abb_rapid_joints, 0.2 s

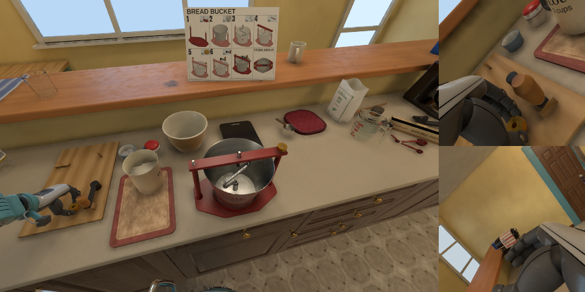R joints 65 71 -33 127 16 -95 146, 506 -446 530, 99 0 -14, 0 -100 0, 40, tips 15 19 124, 21 74 125, 4 74 125. L joints 104 98 -143 106 33 -21 58, 334 514 28, 0 0 -100, -99 -14 0, 20, tips 16 -31 123, 23 -65 125, 6 -67 125. Torso joints 432. Base. Head 5 46. Camera 113 7 590, 70 6 -72, 8 -100 0
T_ROB_R: MoveAbsJ [64.6,70.9,-32.7,126.8,16.5,-94.5,145.8], vmax, fine, tool0;
T_ROB_R: g_MoveTo 40.3;
T_ROB_R: Set_thumb [15.3,19.1,123.9];
T_ROB_R: Set_index [20.8,74.5,125.5];
T_ROB_R: Set_middle [3.8,74.3,125.1];
T_ROB_L: MoveAbsJ [104.5,98.0,-143.4,106.3,32.9,-21.0,57.7], vmax, fine, tool0;
T_ROB_L: g_MoveTo 20.0;
T_ROB_L: Set_thumb [15.9,-30.8,123.5];
T_ROB_L: Set_index [23.4,-64.8,124.8];
T_ROB_L: Set_middle [6.3,-66.8,124.8];
Set_torso [432.2];
Set_base [0.0,0.0,0.0];
Set_head [4.7,45.8];

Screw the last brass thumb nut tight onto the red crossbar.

T_ROB_R: Set_thumb [15.3,20.0,123.9];
T_ROB_R: Set_index [20.8,74.3,125.4];
T_ROB_R: Set_middle [3.8,74.7,125.2];
T_ROB_L: MoveAbsJ [104.5,98.0,-143.3,106.3,32.9,-21.0,57.6], vmax, fine, tool0;
T_ROB_L: g_MoveTo 5.0;
T_ROB_L: Set_thumb [16.4,-47.2,118.5];
T_ROB_L: Set_index [22.4,-56.3,122.3];
T_ROB_L: Set_middle [6.0,-55.0,120.5];
